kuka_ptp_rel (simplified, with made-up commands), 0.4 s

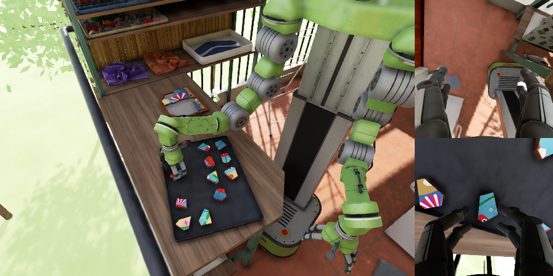R joints 16 8 31 72 122 145 27, 523 -324 44, 1 0 -100, 19 98 0, 49, tips 18 -32 147, 18 33 147, -18 33 147, -18 -32 146. L joints 16 -29 58 83 58 -146 132, 396 291 39, 0 0 -100, 0 -100 0, 126, tips 18 74 147, 18 -74 147, -18 -74 147, -18 74 147. Torso joints 682. Base. Camera 875 202 872, -51 -48 -72, -68 73 -1

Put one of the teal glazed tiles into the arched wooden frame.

R: PTP_REL {A1 -0.23, A2 -1.11, A3 1.95, A4 -1.43, A5 0.82, A6 -0.96, A7 -8.46}
R: GRIP(55.0)
R: SET_thumb({thumb_x 0.1, thumb_y -3.9, thumb_z 0.0})
R: SET_index({index_x 0.0, index_y 3.0, index_z 0.1})
R: SET_middle({middle_x 0.0, middle_y 2.6, middle_z 0.6})
R: SET_ring({ring_x 0.0, ring_y -4.6, ring_z 0.4})
L: PTP_REL {A1 -0.01, A2 0.84, A3 -1.62, A4 0.98, A5 0.34, A6 -0.44, A7 0.36}
SET_torso({t1 1.6})
